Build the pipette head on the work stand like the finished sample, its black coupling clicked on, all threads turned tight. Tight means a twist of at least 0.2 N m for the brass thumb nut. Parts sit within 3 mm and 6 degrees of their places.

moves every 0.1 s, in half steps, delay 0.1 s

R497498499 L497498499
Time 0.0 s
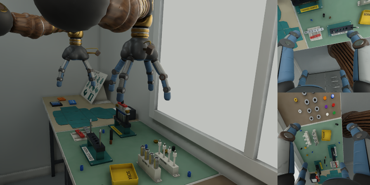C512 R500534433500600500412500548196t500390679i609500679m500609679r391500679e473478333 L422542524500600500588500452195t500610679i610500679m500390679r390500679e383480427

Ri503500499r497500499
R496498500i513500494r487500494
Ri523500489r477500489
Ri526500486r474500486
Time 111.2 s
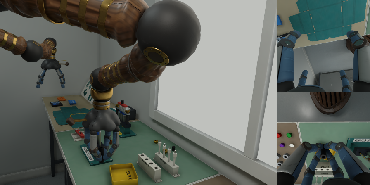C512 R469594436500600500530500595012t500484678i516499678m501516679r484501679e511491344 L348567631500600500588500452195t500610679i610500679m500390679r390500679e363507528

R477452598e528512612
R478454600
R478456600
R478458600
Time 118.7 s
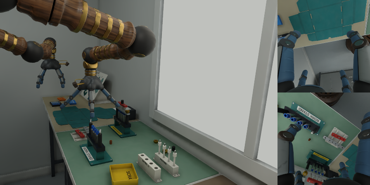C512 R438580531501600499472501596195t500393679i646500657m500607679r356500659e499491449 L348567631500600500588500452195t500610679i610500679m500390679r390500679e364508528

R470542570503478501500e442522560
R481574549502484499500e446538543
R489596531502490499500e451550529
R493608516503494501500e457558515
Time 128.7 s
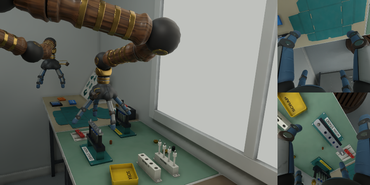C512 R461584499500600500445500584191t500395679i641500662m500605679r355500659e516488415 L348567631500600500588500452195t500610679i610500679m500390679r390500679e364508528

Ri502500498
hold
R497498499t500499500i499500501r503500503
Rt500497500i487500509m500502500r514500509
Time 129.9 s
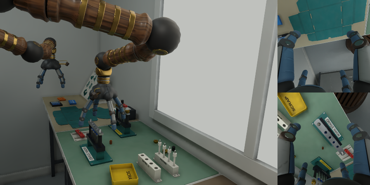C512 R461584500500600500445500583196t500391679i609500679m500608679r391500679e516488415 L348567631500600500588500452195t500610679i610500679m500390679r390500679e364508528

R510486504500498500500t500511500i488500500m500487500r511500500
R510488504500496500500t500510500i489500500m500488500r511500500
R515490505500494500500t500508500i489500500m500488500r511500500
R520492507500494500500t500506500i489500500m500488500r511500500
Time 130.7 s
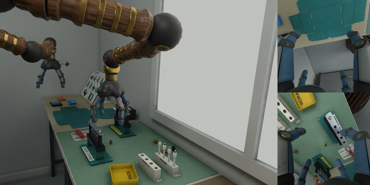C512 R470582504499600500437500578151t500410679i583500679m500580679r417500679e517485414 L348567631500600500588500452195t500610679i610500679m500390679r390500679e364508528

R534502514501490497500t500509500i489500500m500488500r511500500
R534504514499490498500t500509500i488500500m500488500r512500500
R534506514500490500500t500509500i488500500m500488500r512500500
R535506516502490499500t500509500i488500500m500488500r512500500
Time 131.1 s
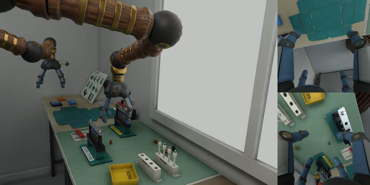C512 R479583508500600499430500572122t500423679i568500679m500564679r432500679e517483415 L348567631500600500588500452195t500610679i610500679m500390679r390500679e364508528

R534508514502490499500t500509500i488500500m500488500r512500500
R534508514500490500500t500511500i488500500m500488500r512500500
R532508515500490500500t500512500i488500500m500488500r512500500
R532508515501490497500t500512500i488500500m500488500r512500500
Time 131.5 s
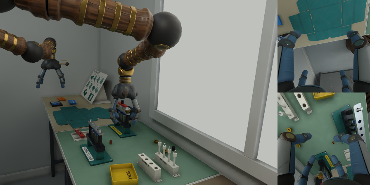C512 R487585512499600500425500566095t500436679i554500679m500550679r446500679e516484416 L348567631500600500588500452195t500610679i610500679m500390679r390500679e364508528

R532508515501490497500t500512500i488500500m500488500r512500500
R532508515500490500500t500512500i488500500m500488500r512500500e494504517
R532510515500490500500t500512500i488500500m500488500r513500500e494502517
R534510514502490499500t500512500i487500500m500489500r513500500e494504517
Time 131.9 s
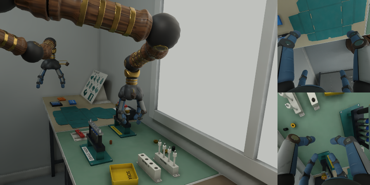C512 R494587515499600499421500561070t500449679i542500679m500538679r458500679e516485417 L348567631500600500588500452195t500610679i610500679m500390679r390500679e364508528

R534510514502490499500t500512500i489500500m500494500r511500500
R532510515501490497500t500513500i494500500m500496500r506500500
R531510513499490498500t500513500i496500500r504500500
R531512513500490500500t500502499i494500498m500494498r506500498
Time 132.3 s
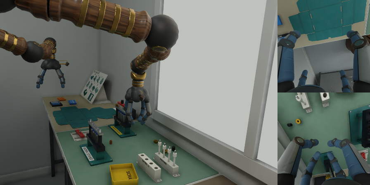C512 R502590519500600499415500553043t500467679i530500679m500530679r470500679e515486420 L348567631500600500588500452195t500610679i610500679m500390679r390500679e364508528

R532512515502492499500t500502500i499500500m500499500r501500500
R532514515502492499500t500502500
R531514513501490497500t500504500
R529514512499490498500i501500500r499500500
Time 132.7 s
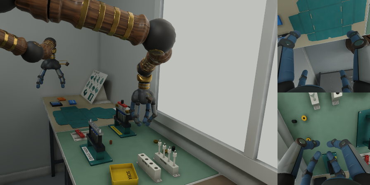C512 R509594522499600500412499548039t500469679i528500679m500528679r472500679e513488422 L348567631500600500588500452195t500610679i610500679m500390679r390500679e364508528

R529516512500490500500
R529518512502492499500e487510531
R529520512501492497500e485510532
R528518515501492497500
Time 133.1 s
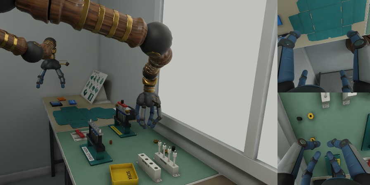C512 R516598525499600500409500542038t500471679i529500679m500528679r471500679e512490426 L348567631500600500588500452195t500610679i610500679m500390679r390500679e364508528

R527520513502492499500
R526522511502492499500
R523526508499492498500
R520528507499494498500
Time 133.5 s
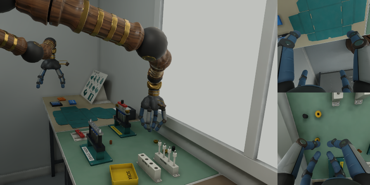C512 R523604528499600499406500535038t500471679i529500679m500528679r471500679e508494432 L348567631500600500588500452195t500610679i610500679m500390679r390500679e364508528

R516530508502494499500
R518530508502494499500
R514526507501496497500
R508524503501496497500
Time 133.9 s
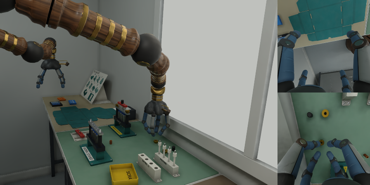C512 R527610530499600500405499531038t500471679i529500679m500528679r471500679e505498435 L348567631500600500588500452195t500610679i610500679m500390679r390500679e364508528

R504520500
R502518499
R500516500
R500514500
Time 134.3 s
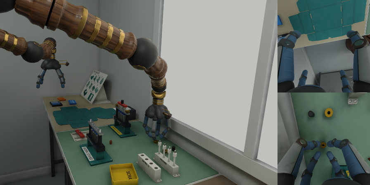C512 R529616531500600500405500530038t500471679i529500679m500528679r471500679e502502438 L348567631500600500588500452195t500610679i610500679m500390679r390500679e364508528

R500508500
R497502499
hold
hold
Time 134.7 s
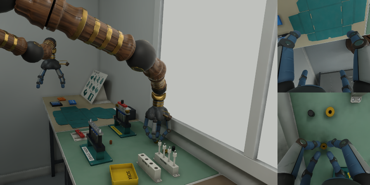C512 R529618531500600500405500530038t500471679i529500679m500528679r471500679e500504439 L348567631500600500588500452195t500610679i610500679m500390679r390500679e364508528

hold
hold
hold
R497496497
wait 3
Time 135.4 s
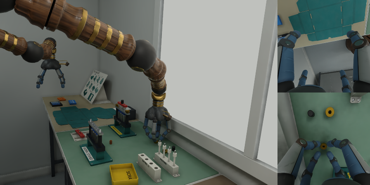C512 R529618531500600500405500530038t500471679i529500679m500528679r471500679e501504439 L348567631500600500588500452195t500610679i610500679m500390679r390500679e364508528

R497514497500498500500e482506525
R497530497e472518533
R497522499
R497508497
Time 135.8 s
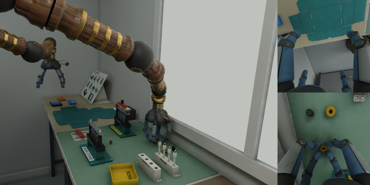C512 R529622531500600500404500529038t500471679i529500679m500528679r471500679e499505441 L348567631500600500588500452195t500610679i610500679m500390679r390500679e364508528

hold
hold
hold
R497496499
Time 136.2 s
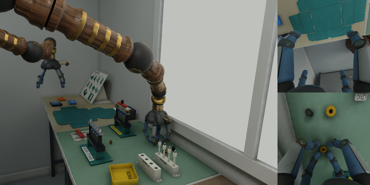C512 R529622531500600500404500529038t500471679i529500679m500528679r471500679e498506441 L348567631500600500588500452195t500610679i610500679m500390679r390500679e364508528

Rt500503500i497500500m500497500r503500500
Rt500505500i495500500m500495500r505500500
Ri495500500m500494500r505500500
Rt500505500i495500500m500494500r505500500
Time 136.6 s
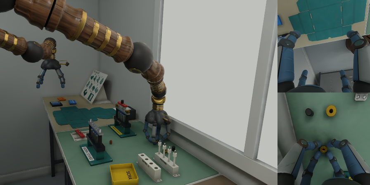C512 R529622531500600500404500529032t500474679i526500679m500525679r474500679e498506441 L348567631500600500588500452195t500610679i610500679m500390679r390500679e364508528

Rt500505500i495500500m500494500r505500500
Rt500505500i495500500m500494500r505500500
Rt500502500i494500500m500494500r506500500
Ri499500499m500497499r502500499
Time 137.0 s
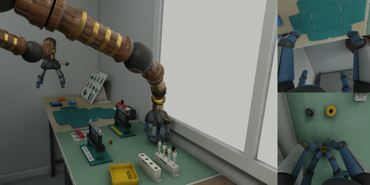C512 R529622531500600500404500529022t500479679i521500680m500520680r479500680e498505441 L348567631500600500588500452195t500610679i610500679m500390679r390500679e364508528

Rt500506497i492500496m500491495r508500496
Rt500511494i486500492m500485491r514500491
R497494497t500514492i482500489m500481488r519500489
R495472498t500513493i482500490m500482489
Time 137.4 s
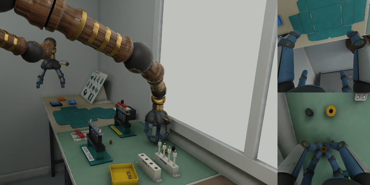C512 R529622531500600500404500529020t500479679i520500679m500519679r480500679e498506441 L348567631500600500588500452195t500610679i610500679m500390679r390500679e364508528

R490448496500496500500r517500490
R467428492500486500500i483500491
R441420487500476500500e534454471
R423432481500468500500e529456475
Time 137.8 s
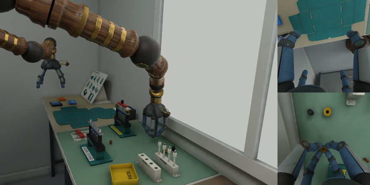C512 R522609530501600500402501519020t500480679i519500678m500519679r480500678e506497433 L348567631500600500588500452195t500610679i610500679m500390679r390500679e364508528

R414448481498464501500e518468482
R411460482499462503500e511476491
R413464482499462503500
R411464482499462503500
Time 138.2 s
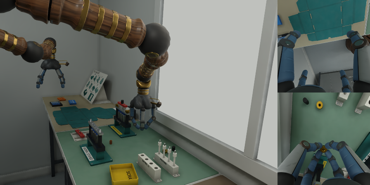C512 R506600526501600501400501495020t500480679i519500678m500519679r480500678e510491429 L348567631500600500588500452195t500610679i610500679m500390679r390500679e364508528

R410466480498462501500
R412466480498462501500
R412466480499464503500e500480511
R411466482499464503500e498478516
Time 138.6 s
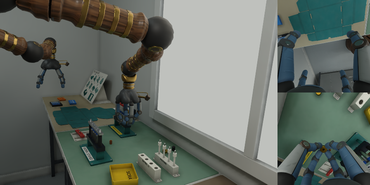C512 R487593522501600500406501467020t500480679i519500678m500519679r480500678e512486426 L348567631500600500588500452195t500610679i610500679m500390679r390500679e364508528

R411466482498462501500e495484519
R413468482498462501500e494484522
R412470480499464503500e493484525
R412470480498464501500e492482527
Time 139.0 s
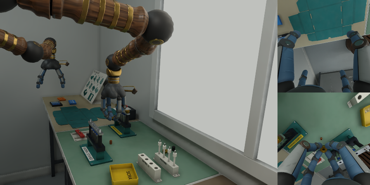C512 R468586517501600500419500442020t500480679i519500678m500519679r480500678e512480429 L348567631500600500588500452195t500610679i610500679m500390679r390500679e364508528

R413470482500462500500e489484531
R414476481500462500500
R419484481499466503500
R438498486499476503500i483499490m501483490r517501491
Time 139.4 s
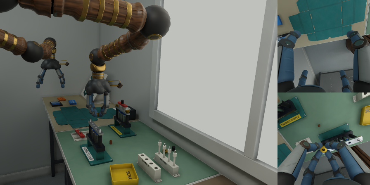C512 R450580513501600500438501421020t500480679i519500678m500519679r480500678e510476434 L348567631500600500588500452195t500610679i610500679m500390679r390500679e364508528

R462508492498484501500
R483508494
R495504498501498502500
hold
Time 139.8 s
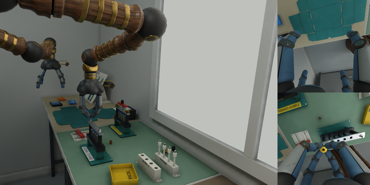C512 R443582512500600500447500415020t500480679i519500678m500519679r480500679e508477438 L348567631500600500588500452195t500610679i610500679m500390679r390500679e364508528

R498498496
hold
R497498499
hold
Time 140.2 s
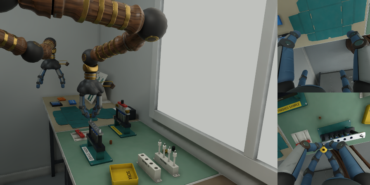C512 R442582512500600500447500415020t500480679i519500678m500519679r480500679e509478438 L348567631500600500588500452195t500610679i610500679m500390679r390500679e364508528

hold
hold
R499500498
hold
hold
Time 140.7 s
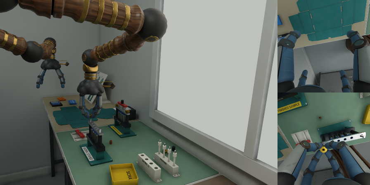C512 R442582512500600500447500415020t500480679i519500678m500519679r480500679e508478438 L348567631500600500588500452195t500610679i610500679m500390679r390500679e364508528

R499498498
hold
R499504498
R499512498499500498500
R497520499
R497522497
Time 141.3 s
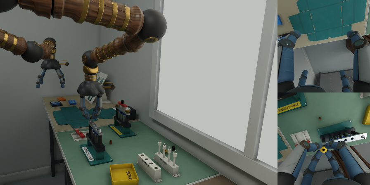C512 R443584512500600500447500415020t500480679i519500678m500519679r480500679e508479438 L348567631500600500588500452195t500610679i610500679m500390679r390500679e364508528

R498516496
R499506498502500499500
hold
hold
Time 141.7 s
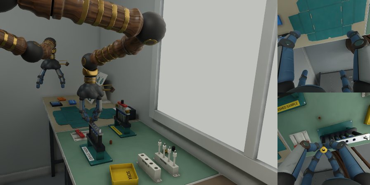C512 R443587512500600500447500415020t500480678i519500678m500519679r480500679e508481439 L348567631500600500588500452195t500610679i610500679m500390679r390500679e364508528

R500502500500540500500t500513493i484499491m499483491r517499491e498510501
R500502500500582500500
R500502500500596500500
R499502498500598500500e496538491
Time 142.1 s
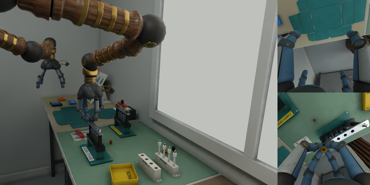C512 R442587512500600500419500442020t500480678i520500678m500519679r481500678e508483438 L348567631500600500588500452195t500610679i610500679m500390679r390500679e364508528

R499502498500598500500
R499502498500598500500
R499502498500598500500e494540490
R499502498499598498500
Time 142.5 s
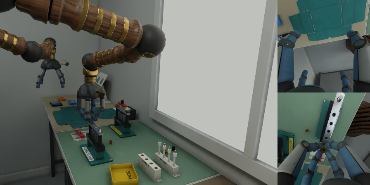C512 R442587512500600500401500512020t500480678i520500678m500519679r481500678e508491434 L348567631500600500588500452195t500610679i610500679m500390679r390500679e364508528

R499502498499598498500
R499502498502598499500e491542489
R499502498502600499500
R499502498500602500500
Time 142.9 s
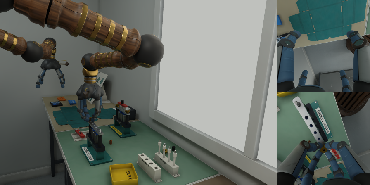C512 R443587512500600500435500576020t500480678i520500678m500519679r481500678e506499431 L348567631500600500588500452195t500610679i610500679m500390679r390500679e364508528

R499500498500602500500e485548489
R499502498500602500500i483500491r517498491
R499502498500602500500e480550489
R499500498500602500500
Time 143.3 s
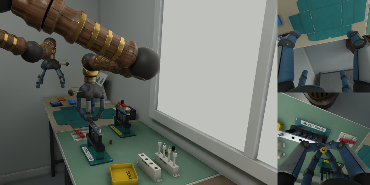C512 R443587512500600500506500600020t500480678i520500678m500519679r480500679e504510428 L348567631500600500588500452195t500610679i610500679m500390679r390500679e364508528

R499500498502602499500e476552488
R499500498502602499500
R499500498500602500500e470552491
R499500498500602500500
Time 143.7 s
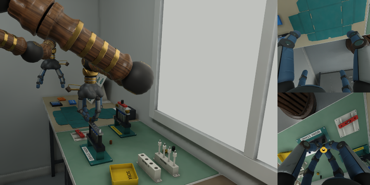C512 R443587512500600500574500567020t500480678i519500678m500519679r480500679e499521424 L348567631500600500588500452195t500610679i610500679m500390679r390500679e364508528

R499500498499602498500e463552494
R499500498499602498500
R499500498502602499500t500507497i492500496m500491496r509500496e458552493
R499500498502602499500t500501500i500500501m501500500r501500500
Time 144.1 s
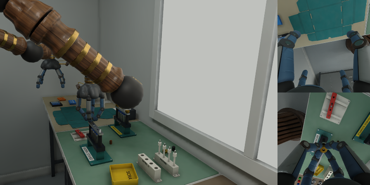C512 R443587512500600500599500486020t500480679i519500678m499519679r480500679e489536420 L348567631500600500588500452195t500610679i610500679m500390679r390500679e364508528

R499500498499578498500t500499500i501500500m500501500r499500500e465538499
R499502498499536498500t500499499i502500499m500502499r499500499
Rt500498499i502500499m499502499r498499499
R499500498502500499500t500497500i503500500m499502500r497499500
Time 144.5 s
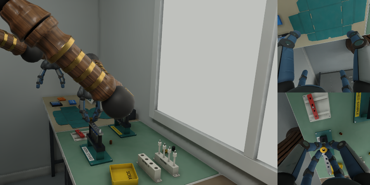C512 R443587512500600499588500452024t500478678i522500678m500521679r478500679e484541420 L348567631500600500588500452195t500610679i610500679m500390679r390500679e364508528

Rt500496500i503500500m500503500r497499500
Rt500498500m500502500
Rm500503500r498500500
R499498498500492500500
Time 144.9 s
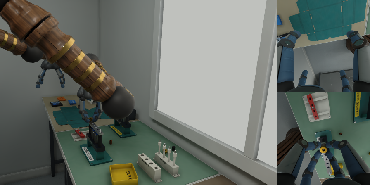C512 R443587512500600500588500452030t500475679i524500678m499524679r475499679e484542419 L348567631500600500588500452195t500610679i610500679m500390679r390500679e364508528

R499498498500454500500i501500501r499501500
R499498498500414500500m501501500e541450516
R499498498500396500500
R499498498500394500500e542438519
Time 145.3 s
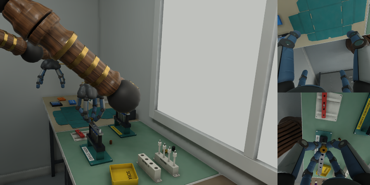C512 R443587512501600500600499494032t500475679i525500679m500526679r474500679e489536420 L348567631500600500588500452195t500610679i610500679m500390679r390500679e364508528

R499498498498396501500
R499496498498396501500e534442521
R497496499499396503500
R499498498501398502500e526444517
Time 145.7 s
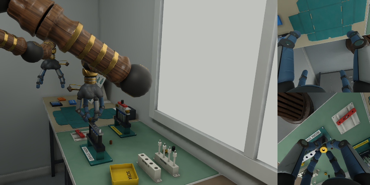C512 R443587512501600500573500568032t500475679i526500679m500526679r474500679e497524424 L348567631500600500588500452195t500610679i610500679m500390679r390500679e364508528

R499498498500398500500
R499496498500400500500
R497498499498402501500e516452519
R497498499498402501500
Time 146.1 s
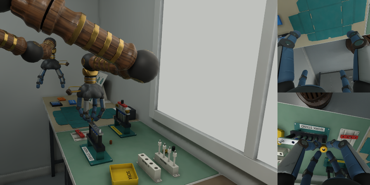C512 R443587512501600500505500600032t500475679i526500679m500526679r474500679e503512427 L348567631500600500588500452195t500610679i610500679m500390679r390500679e364508528

R499498498500402500500e513452521
R498498496500400500500
R499496498498400501500
R499496498498402501500e506458519
